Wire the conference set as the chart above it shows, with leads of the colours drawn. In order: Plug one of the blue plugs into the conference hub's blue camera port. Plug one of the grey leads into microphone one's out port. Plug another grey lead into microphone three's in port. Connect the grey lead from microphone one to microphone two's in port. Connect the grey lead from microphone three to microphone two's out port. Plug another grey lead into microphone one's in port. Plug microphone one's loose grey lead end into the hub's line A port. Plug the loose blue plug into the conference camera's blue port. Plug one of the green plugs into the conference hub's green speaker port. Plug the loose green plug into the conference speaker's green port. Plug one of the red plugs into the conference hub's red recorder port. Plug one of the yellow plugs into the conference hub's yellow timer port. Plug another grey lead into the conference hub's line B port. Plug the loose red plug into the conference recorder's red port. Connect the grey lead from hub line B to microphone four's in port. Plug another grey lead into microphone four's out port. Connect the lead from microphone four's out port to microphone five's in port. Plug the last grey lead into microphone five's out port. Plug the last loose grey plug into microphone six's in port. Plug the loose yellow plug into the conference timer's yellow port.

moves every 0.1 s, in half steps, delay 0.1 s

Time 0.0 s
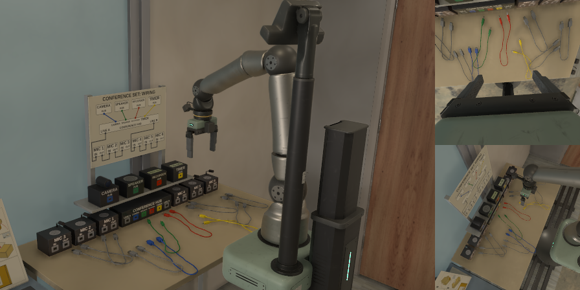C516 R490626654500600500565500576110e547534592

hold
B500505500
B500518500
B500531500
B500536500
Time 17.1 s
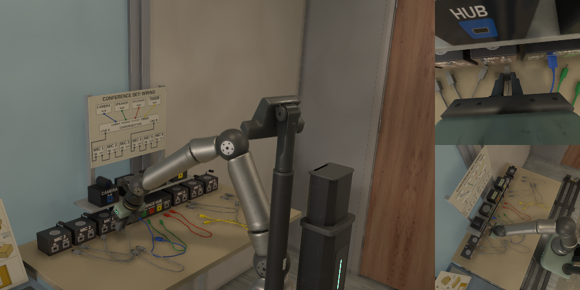C516 R418693635462587533565500576014e515597590

R490500507500498500500
R489500509
R488502510
R486500512501500501500
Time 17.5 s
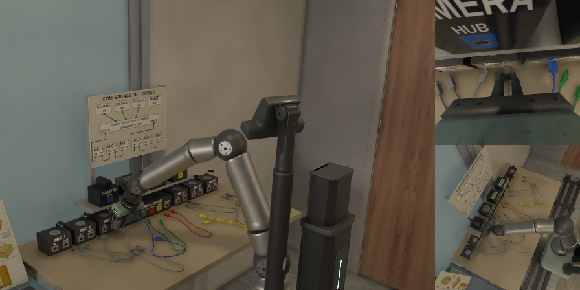C516 R416693637462587532565500576014e513598591

R482500516504500504500
R479502519506500506500
R476502522504500507500
R475502523504500507500
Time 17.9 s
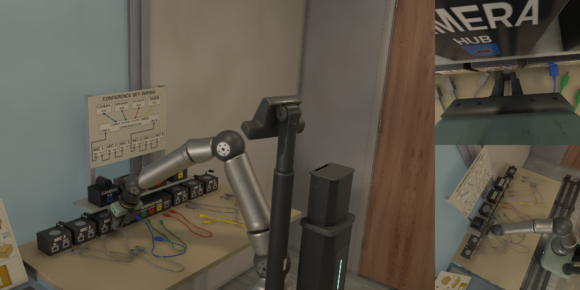C516 R414693638462586533565499576014e511599592

R478502520504500507500
hold
hold
R492500509502500504500
R501500499500500500500
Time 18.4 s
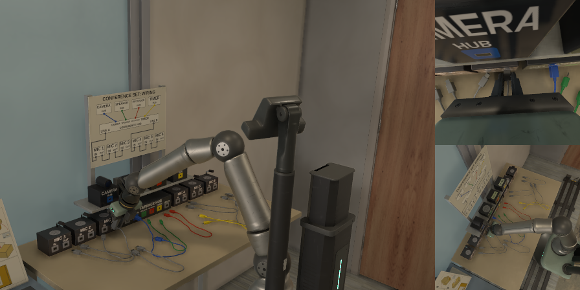C516 R414693638462586533565500576014e511600592

R503500497
R504500498
hold
hold
R500500500500500500500
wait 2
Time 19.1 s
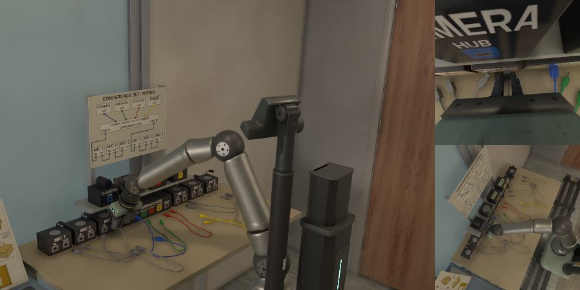C516 R414693638462586533565500576014e511599592

hold
R500500500500500500512
hold
hold
hold
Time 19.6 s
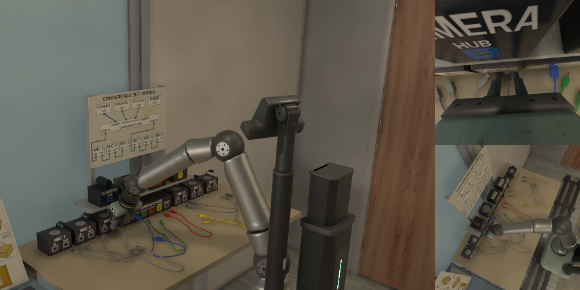C516 R414693638462586533565500576026e511599592

R507496493500498500500
R524490478499496499500
R524486460499490499500
R493486444500482500500
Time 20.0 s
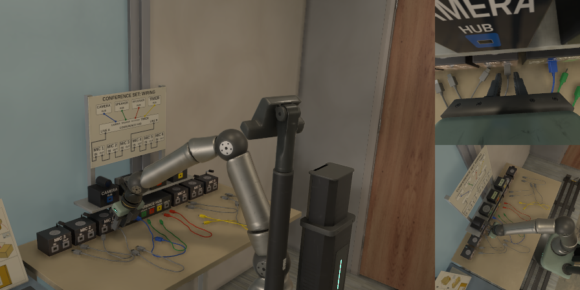C516 R417692635461587532563500578026e514598591

R463492434500478500500
R443496432500476500500
R436496434500476500500
R433496434500474500500
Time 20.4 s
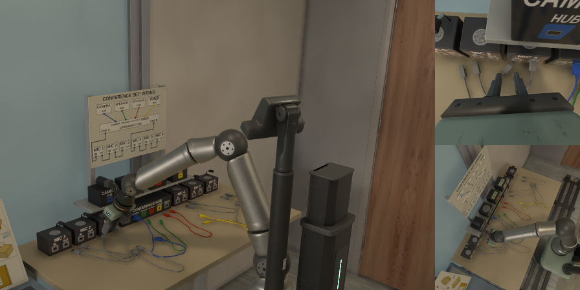C516 R408690621456586525549500587026e514598589

R438496438500476500500
R449498449500484500500
R464498463500490500500
R483498483
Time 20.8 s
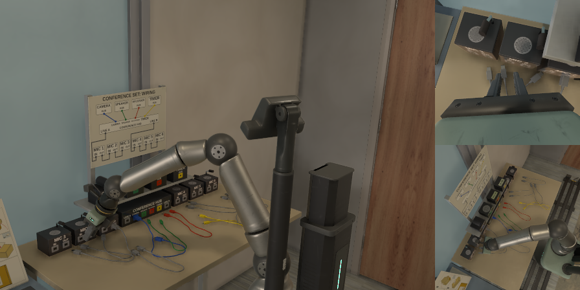C516 R396689608453587518535500594026e506601590

R497500497499498501500
hold
R500500500500500500500
R500500500
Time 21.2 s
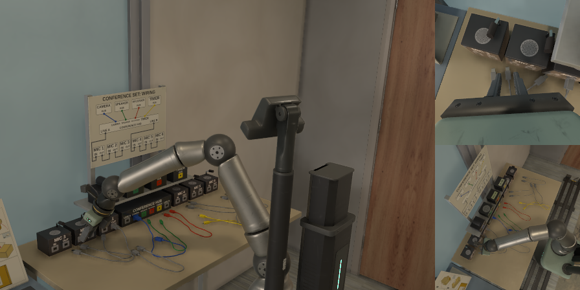C516 R395689607453587517534500594026e505602590

hold
hold
R499518501500492500500
R499536501500484500500
R499540501500488500500
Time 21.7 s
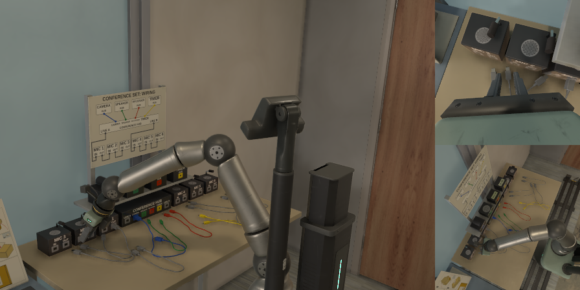C516 R394691607453587516532500595026e504602591

R499532499
R500518500
hold
hold
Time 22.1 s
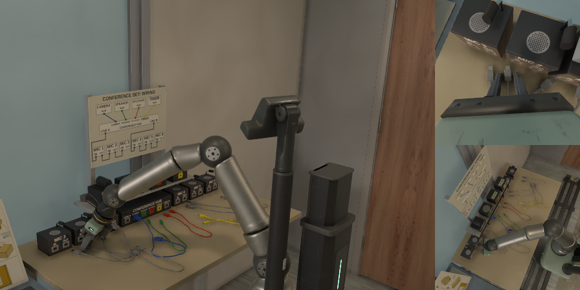C516 R394698607452587513526500596026e502604593

hold
R500500500500500500474
hold
hold
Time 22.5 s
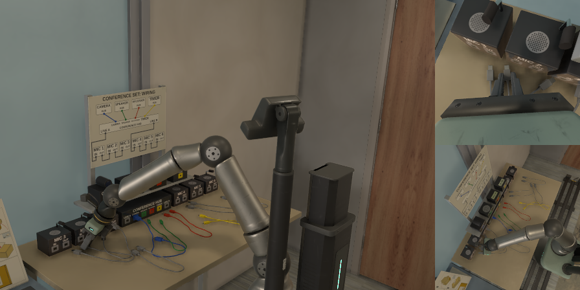C516 R394698607452587513527500596014e502604593

hold
R499496499
R498480487500508500500
R492466473500516500500
R479470458500526500500
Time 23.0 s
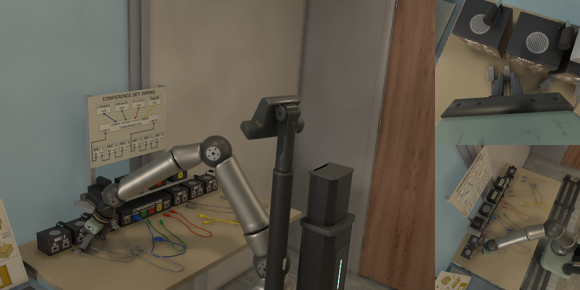C516 R394696606452587514529500596014e502604591

R468488450500534500500
R460496443500536500500
R459500447500534500500
R458506460501530501500
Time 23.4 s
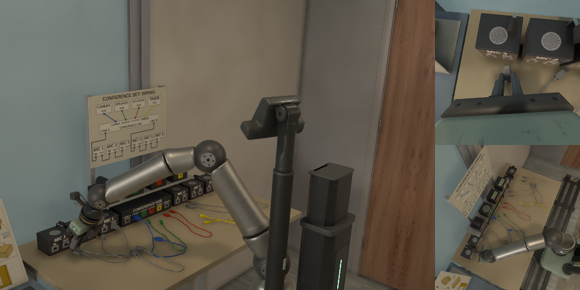C516 R387692596457587525550500586014e496605580

R460510476501524501500
R474508489500514500500
hold
R500500500
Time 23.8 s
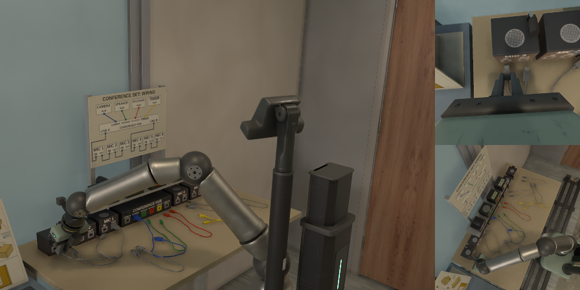C516 R380693590462587533565500576014e487612574

hold
hold
hold
R494500503
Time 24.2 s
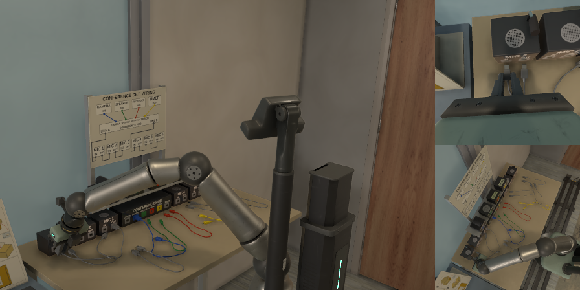C516 R380693590462587533565500576014e487612574

R492498506
R490500507
R489500509
R488502510
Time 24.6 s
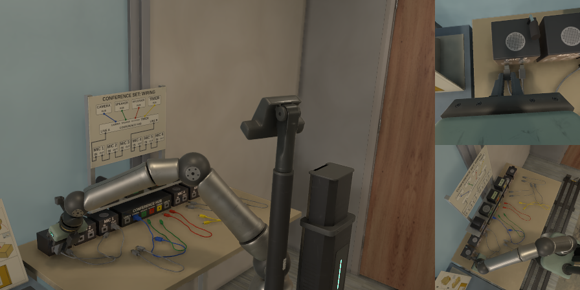C516 R378693591462587533565500576014e486613574

R486500512501500501500
R482500516503500506500
R479500522504498507500
R477500525504498507500
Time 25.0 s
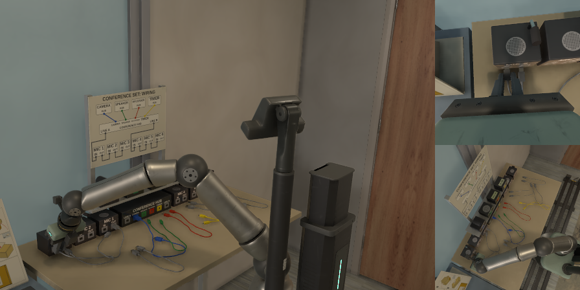C516 R376693592462587533565500576014e484614575

R477502525506500508500
R481502523
hold
hold
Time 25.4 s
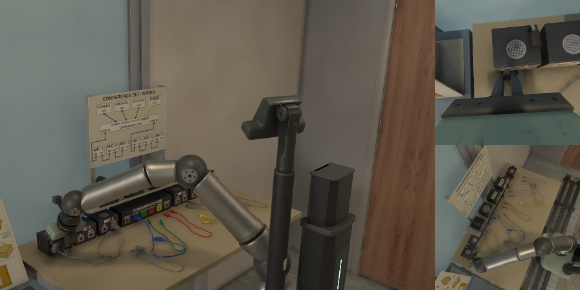C516 R376693593462586533565500576014e484615575

hold
R490500510502500504500
R501500499500500500500
R503500497500500500500
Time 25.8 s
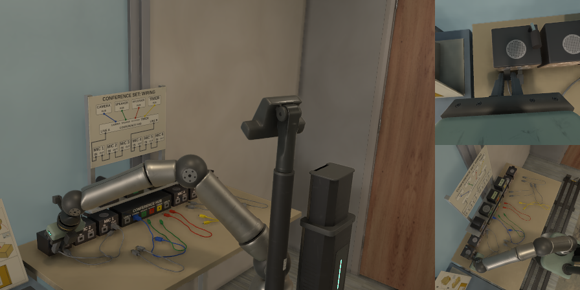C516 R376693593462587532565500576014e484615576

hold
hold
R500500500500500500500
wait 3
R501500499500500500512
hold
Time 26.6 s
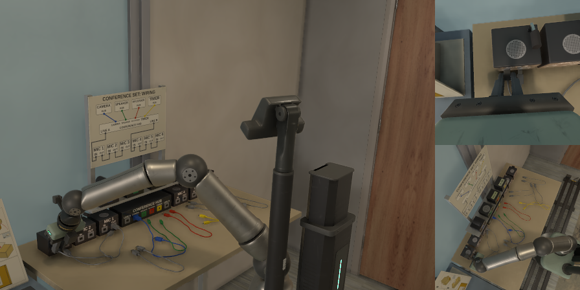C516 R376693593462586532565500576014e484614575

hold
hold
R507496496500502500500
R528490488500508500500
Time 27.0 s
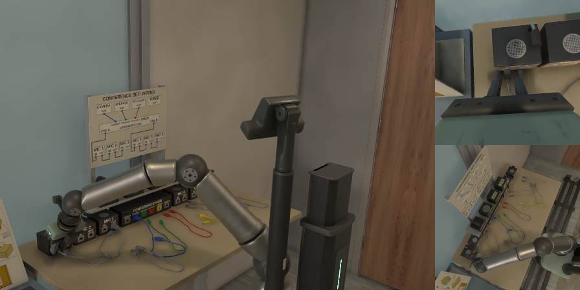C516 R376693593462587532565500576026e484614575

R545484490503518500500
R551486513504528501500
R550492534504532501500
R545494548504534501500
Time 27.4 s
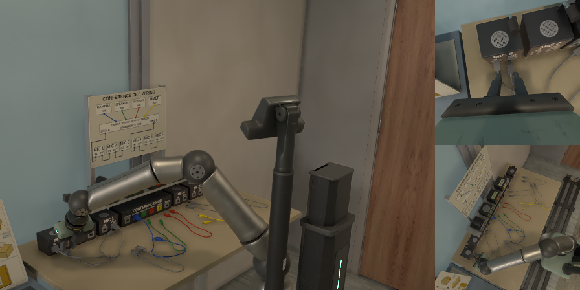C516 R386691593467586540576500565026e489610572

R540498554504534501500
R538500556504534501500
R540498554504534501500
R540496554504534501500
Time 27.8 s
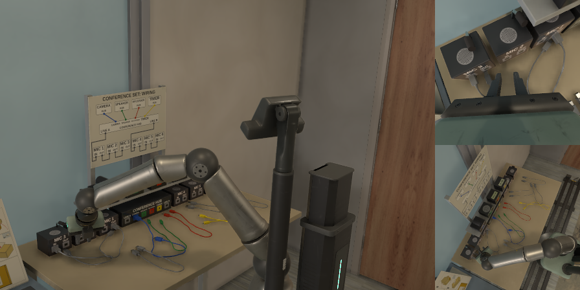C516 R395690605477584550591499543026e492608570

R540496554504534501500
R538498553504534501500
R537498551504534501500
R537498549504528501500
